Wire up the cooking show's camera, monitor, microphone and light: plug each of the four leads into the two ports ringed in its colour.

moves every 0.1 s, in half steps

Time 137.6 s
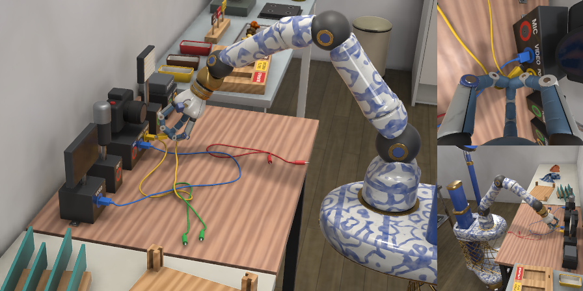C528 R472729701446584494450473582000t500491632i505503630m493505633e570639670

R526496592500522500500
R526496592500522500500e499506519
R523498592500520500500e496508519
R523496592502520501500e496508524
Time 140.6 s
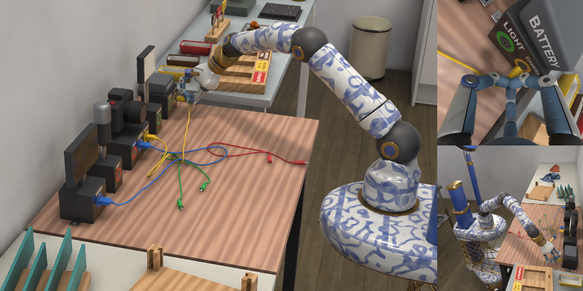C528 R481735773443580518494474596000t500491633i505503631m493506633e563659700

R489502502
hold
Rm520487481
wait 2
R492500501
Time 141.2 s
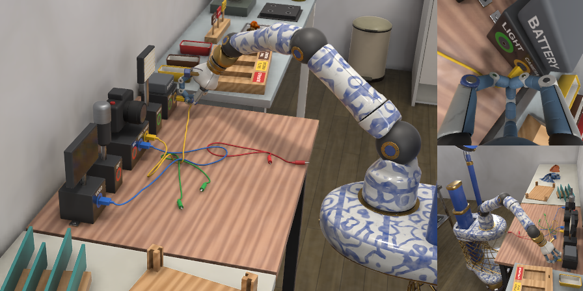C528 R481735774443580518494474596000t500491633i505503630m493506634e563660700

R487500501
R484500501
R482500502
R480502503
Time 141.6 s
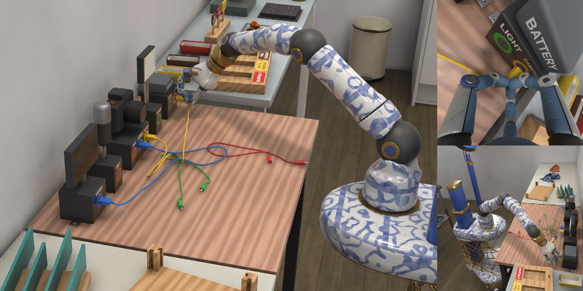C528 R480735774443580518494474596000t500491633i505502630m493505634e562661700

R480504503
hold
hold
hold
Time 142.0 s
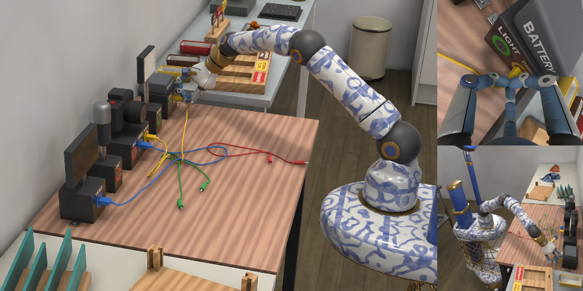C528 R479735774443580518493474596000t500490633i505502630m492505634e562662700

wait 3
R490502500
R493500500t500512490i488494489m516490484
R496500499t500503496i498500497m505496493
Rt500493500i509506502m494503498
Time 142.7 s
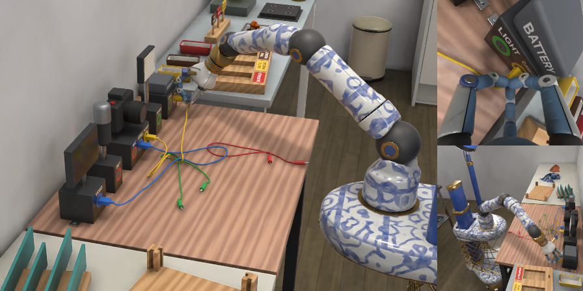C528 R479735774443580518493474596001t500490632i505502630m492505633e562661700

Rt500491501i512507503m491505500
R500500500t500490502i512507504m490505501
R504500498t500494501m494503501
R504494498t500499500i506504502m498501500
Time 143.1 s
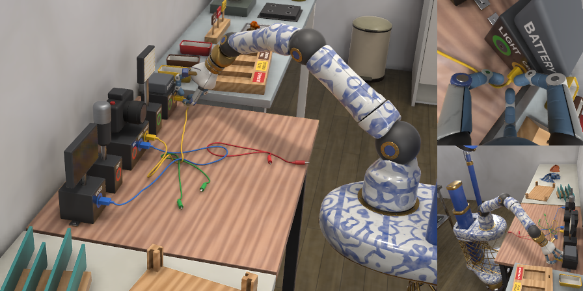C528 R480735774443580518494474596022t500480633i514508632m483510633e562661700

R508486496i505504502
R512478496i505503502m501500500
R519468494i502501501
R522462493i499499500
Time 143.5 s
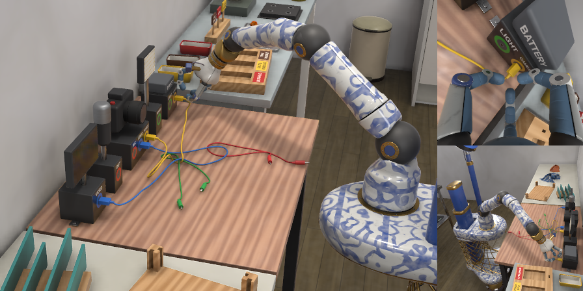C528 R483729773443580518494474596024t500481633i519511634m483510633e564657698

R516474494i498498499
hold
R500500500
hold
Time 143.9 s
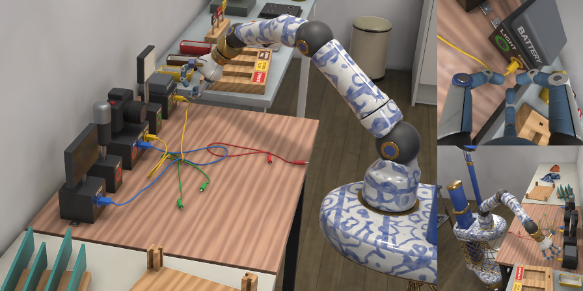C528 R484727772443580518494474596023t500481633i517509633m484510633e566654697

hold
hold
R521486478500494500500
R539474452500488500500
R540474426500478500500
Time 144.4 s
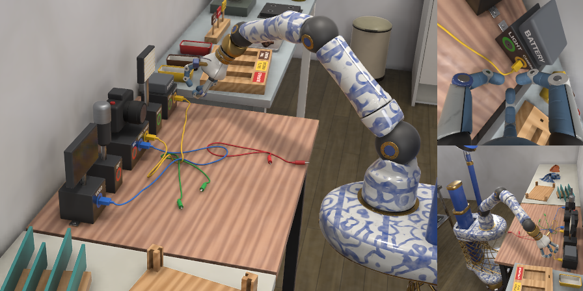C528 R488724768442580516490473596022t500481633i517509633m484510633e570649694

R526488408500470497500
R515498406500466497500
R510502409500464497500
R508504415500462497500e512482479
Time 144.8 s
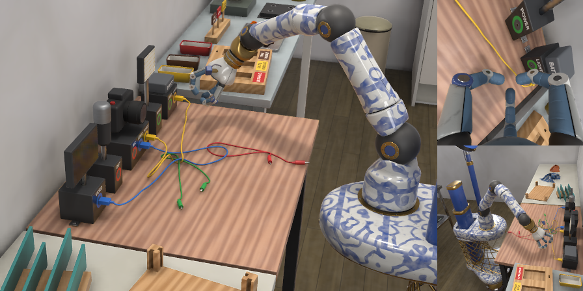C528 R492723748441581503467473590022t500481633i517509633m484510633e577640688

R506504419500460497500e507486483
R507504424501462496500e510490490
R506504429501462496500e509492491
R505502430500462497500
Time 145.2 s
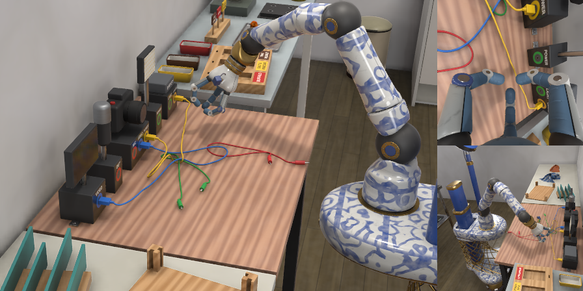C528 R494724731444582487443473577022t500481633i517509633m484510633e580637685

R505502430500462497500
R505504430501462498500
R505504430501462498500
R505502430501462498500
